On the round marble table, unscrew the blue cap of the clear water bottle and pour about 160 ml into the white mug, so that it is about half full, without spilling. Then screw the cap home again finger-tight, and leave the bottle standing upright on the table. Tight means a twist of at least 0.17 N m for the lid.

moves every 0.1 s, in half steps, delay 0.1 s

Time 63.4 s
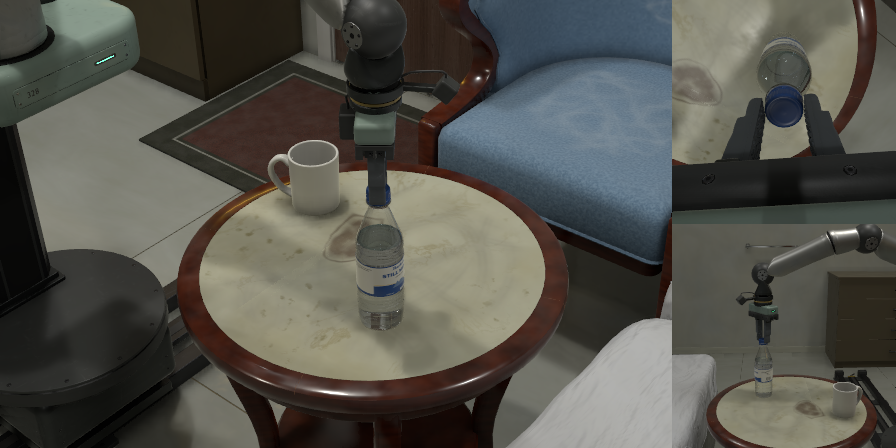C535 R507698546500600500492500400031e444609604

R500500500500500500490
R500500500500500500490
hold
hold
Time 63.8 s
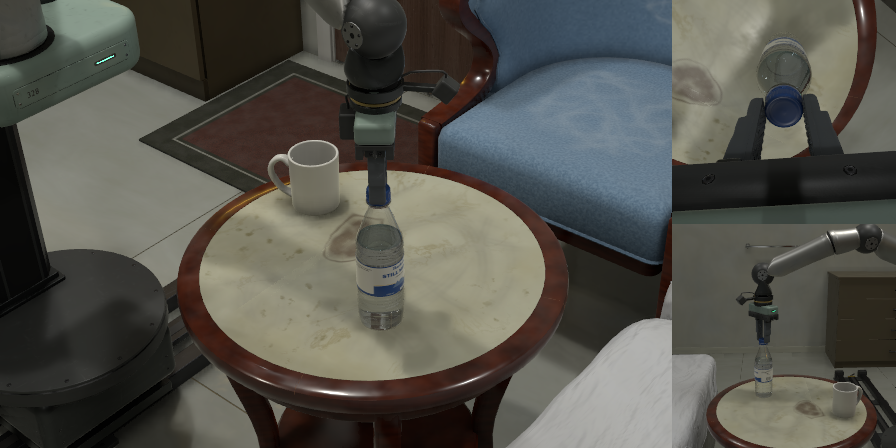C535 R507698546500600500492500400030e444609604

hold
hold
hold
hold
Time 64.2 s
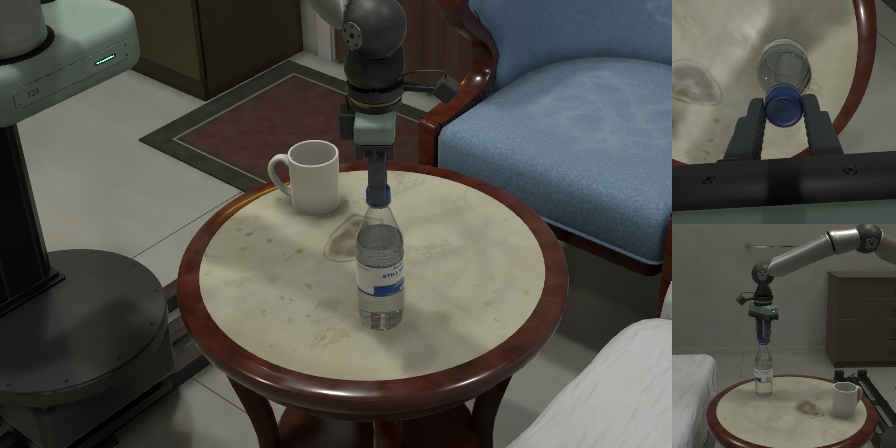C535 R507698546500600500492500400030e444609604

R498510501
R498518501
R496528502
R496534502
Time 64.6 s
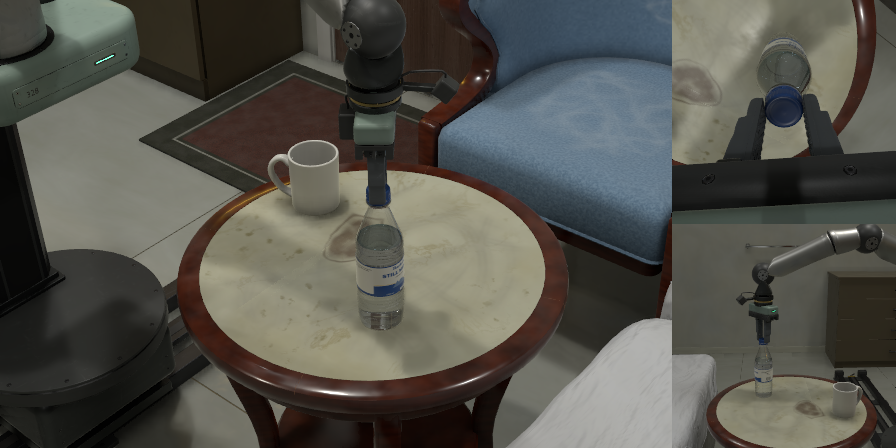C535 R507698546501600500492500400030e444609604

R496536505501496502500
R496538505502492504500
R495538503502484504500
R495538503502476504500
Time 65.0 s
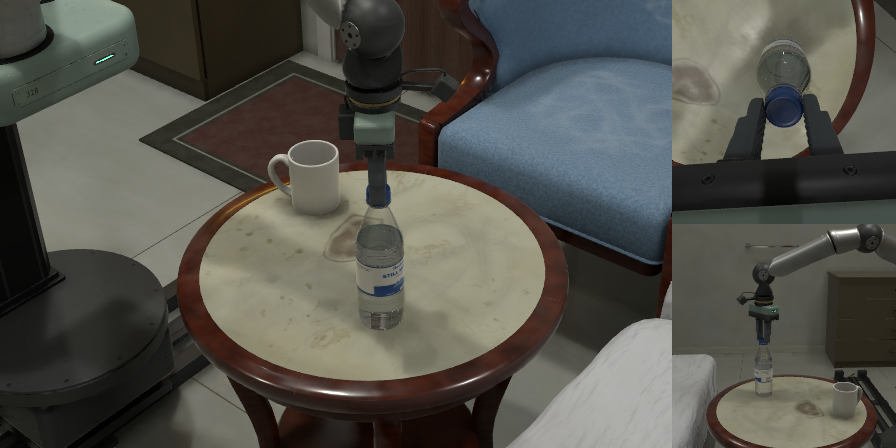C535 R507698546501600499496499400031e444609604

R495538503502468504500
R496536505502462504500
R496536505502452504500
R495536503502440504500
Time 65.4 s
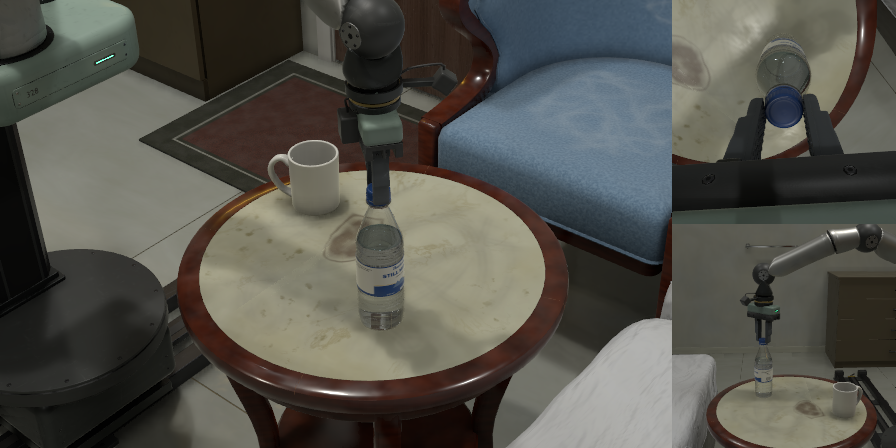C535 R507698546501600499520499402030e443609603

R495534503502426504500
R496532502502416504500
R496528502500406504500
R496524502499398503500
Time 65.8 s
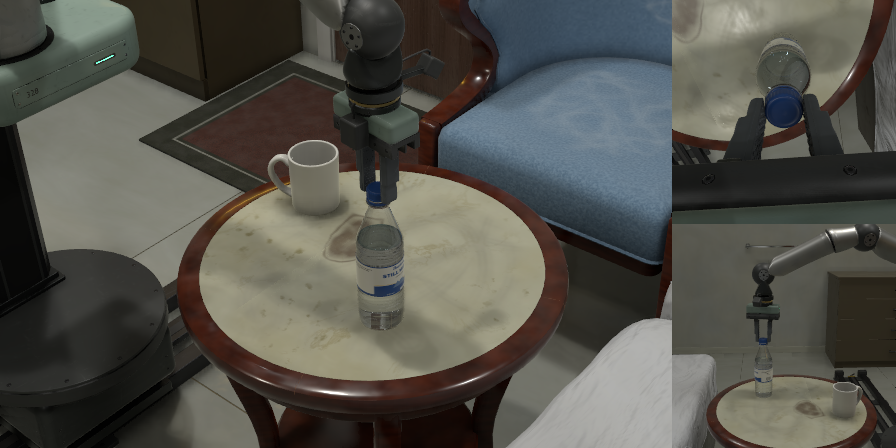C535 R507698546501600500570499428030e441608600

R498518501501394502500
R498514501501394502500
R498514501499394503500
R498514501499394503500
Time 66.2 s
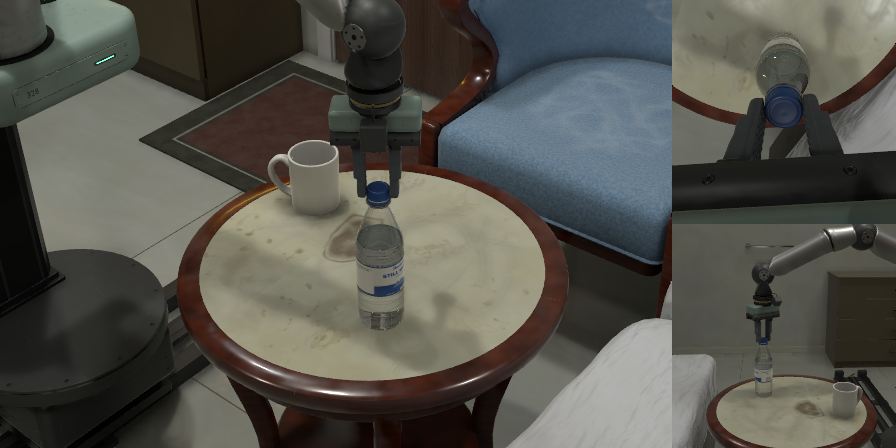C535 R507698546501600500600499499030e439607596

R498514501499396503500
R498514501501396502500
R498512501499394503500
R498512501498394501500
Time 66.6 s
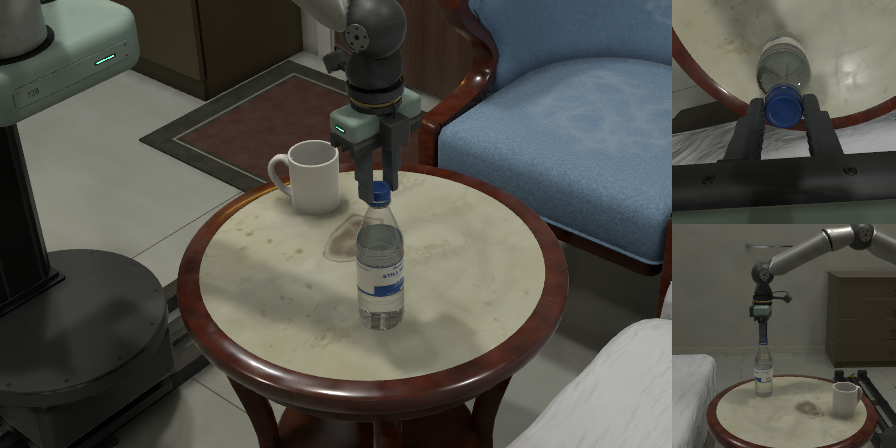C535 R507698546500600500571499570030e436607592

R500512500500396500500
R500512500500396500500
R498512501498394501500
R498512501498394501500
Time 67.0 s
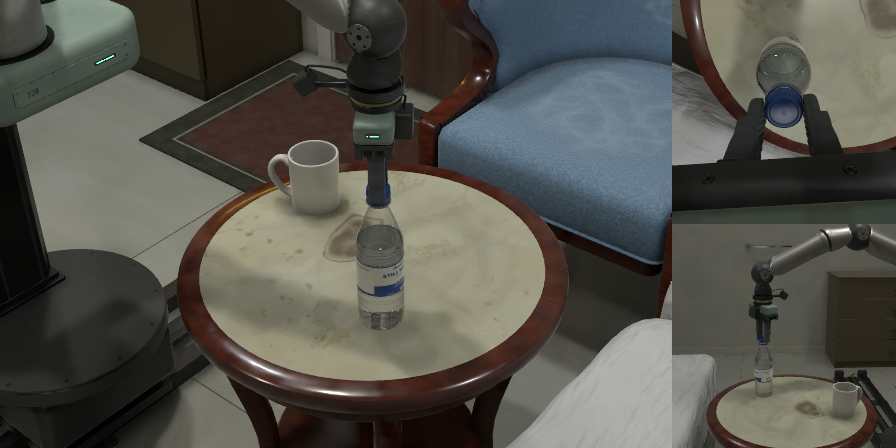C535 R507697546500600500501500600030e434608588

R500512500500394500500
R500512500500394500500
R499512503500396500500
R499512503500396500500
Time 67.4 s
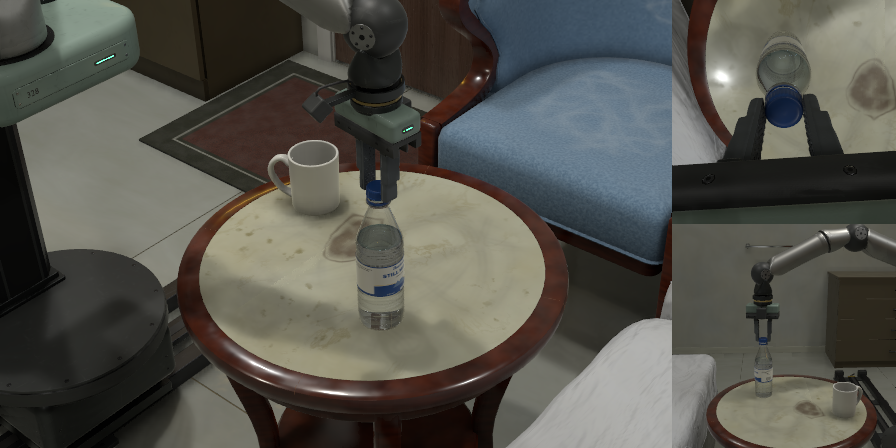C535 R507697546500600501429500570030e431609585

R498512501500394500500
R500512500500394500500
R500510500500396500500
R500508500500400500500
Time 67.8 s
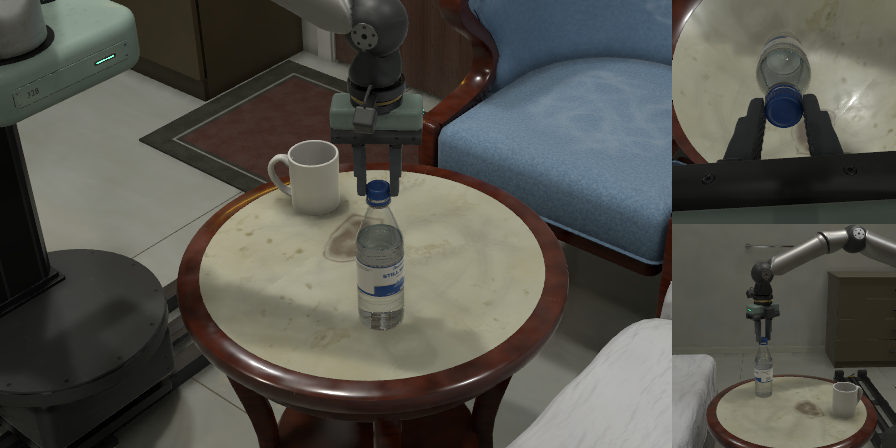C535 R507697546499600500400499500030e429610582

R500504500499420498500
R500500500500448500500
R500494500500474500500
R500486500
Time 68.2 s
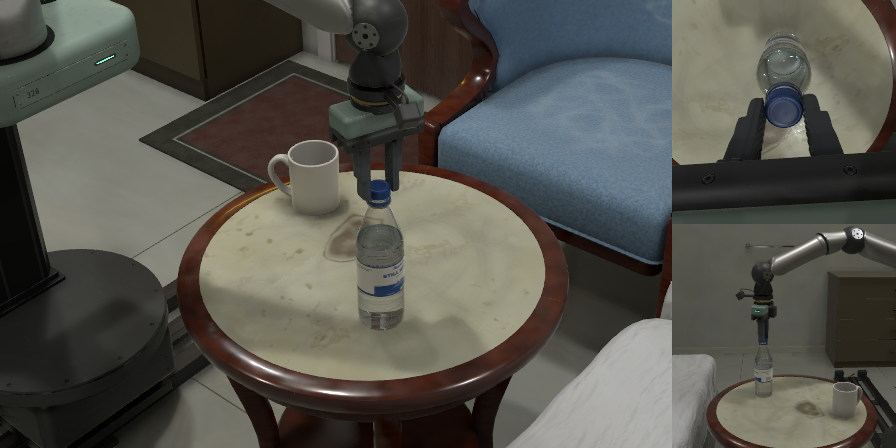C535 R507697546500600500413500451030e428611579

R500476500502498499500
R500472500
R500470500
R500474500
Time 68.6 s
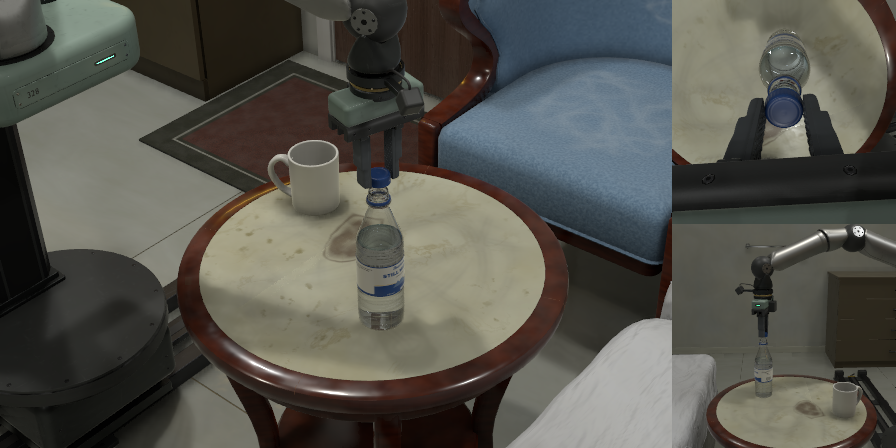C535 R507692546500600501414500449030e427610580

R500486500
R500496500
R500500500
hold
R496500502
R485500518498502501500
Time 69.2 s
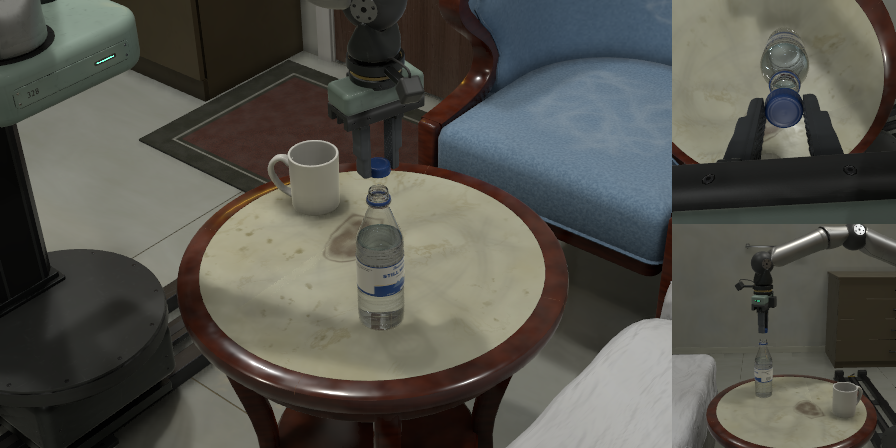C535 R507689546500600501414500449030e426608580

R470500537500504500500
R451508556500508500500
R440522569500514500500
R440546569500520500500
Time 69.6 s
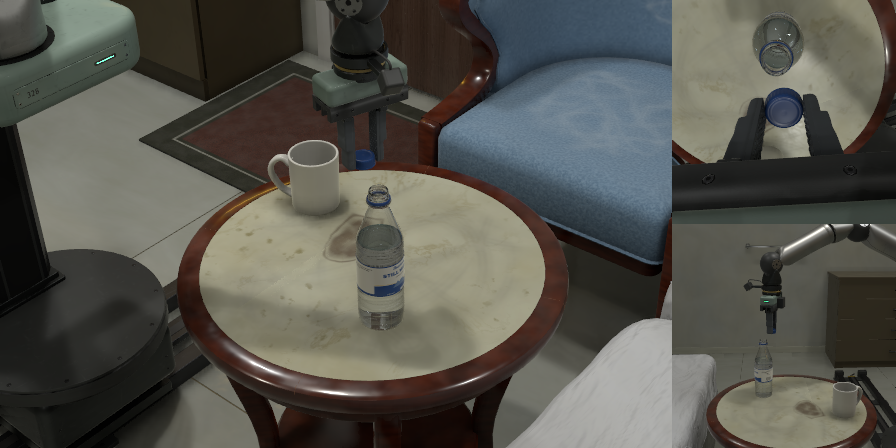C535 R501690554500600500412500452030e421598581

R448568563501522502500
R460586547503522501500
R470596537502522499500
R479604525500520500500
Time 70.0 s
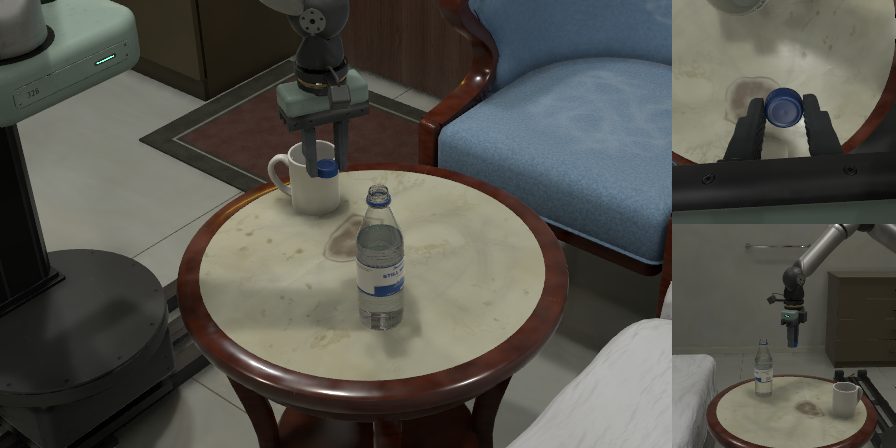C535 R489703567500600500406500467030e418592584

R486604517498516501500
R491600509500512500500
R494590506500510500500
R497580504
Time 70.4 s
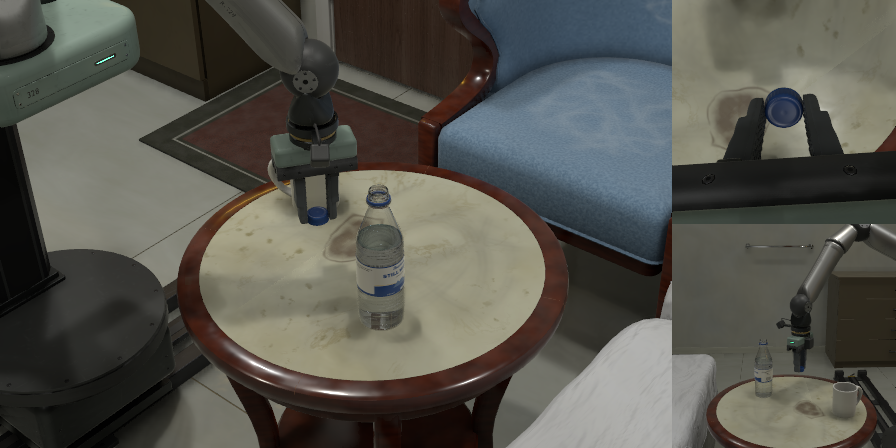C535 R486726571500600500402500479030e425602583

R499572503
R499560503
R500548500499500498500
R499538498
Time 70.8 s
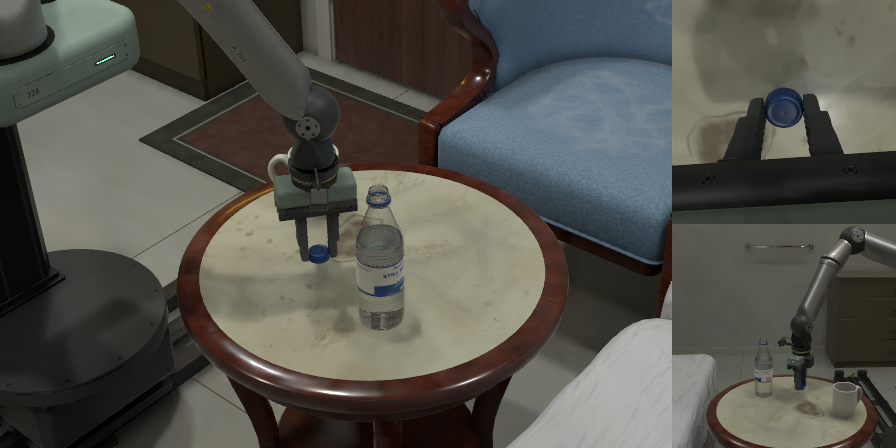C535 R486742572499600500402500481030e430613582

R500528500500500500520
R500514500
hold
R500500500
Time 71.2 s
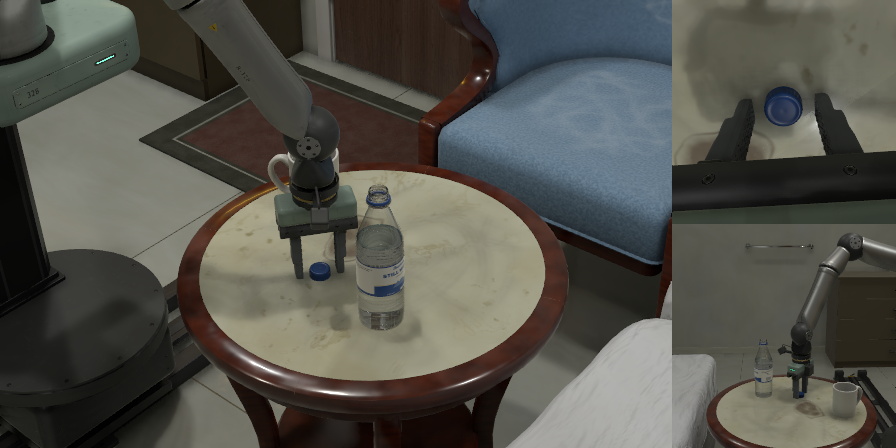C535 R485749572500600500402500481050e432617581

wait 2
R503476501499500498500
R507450501495502498540
R519432497477506496540
R529426495461510496540
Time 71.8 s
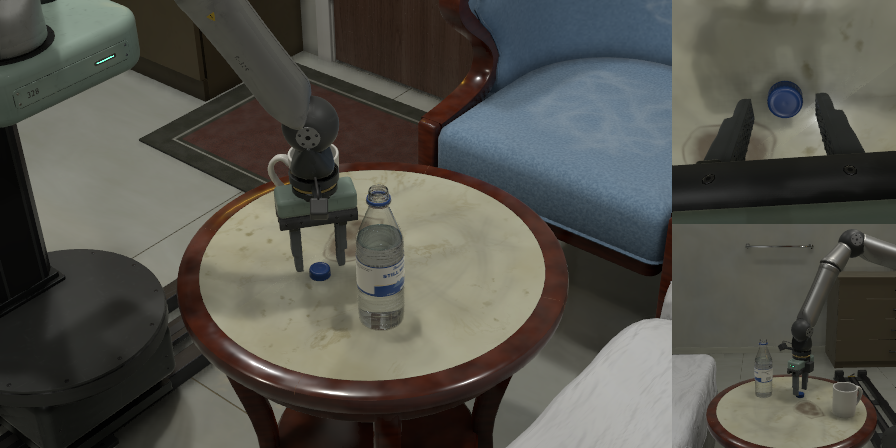C535 R486743572501600498402500482062e431613583

R538428495451512495519
R539438492449512494500
R539448492450512495500
R538452491448514496500
